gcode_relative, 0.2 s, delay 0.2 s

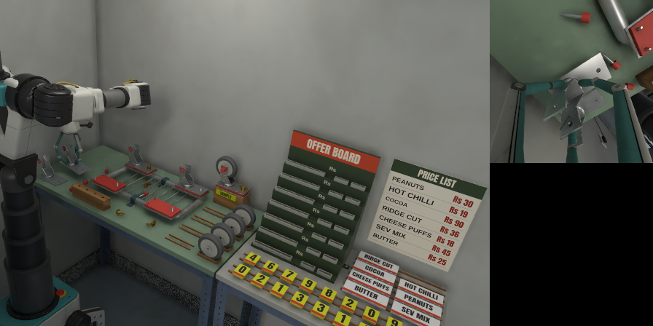R 368 162 64, 0 0 -100, -92 -40 0, 36, tips 0 -23 196, 20 11 198, -23 16 198. Base. Camera -735 -1220 981, 81 38 -45, 49 -86 13

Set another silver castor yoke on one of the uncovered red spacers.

G91 G1 X-1.8 Y-59.8 Z7.2 A0.0 B0.5 C1.7 S32.4
